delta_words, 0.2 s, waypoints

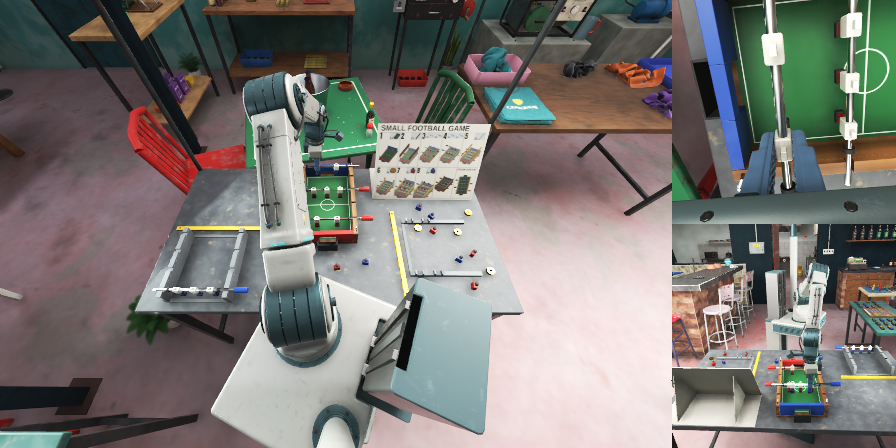R -74 683 739, 0 100 0, 2 0 -100, 13. Base. Head -67 56. Camera 813, 0 83 56, 100 0 0

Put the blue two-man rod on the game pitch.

R down 7 near 1 tipaway 0 close 7 B500500500 E500500
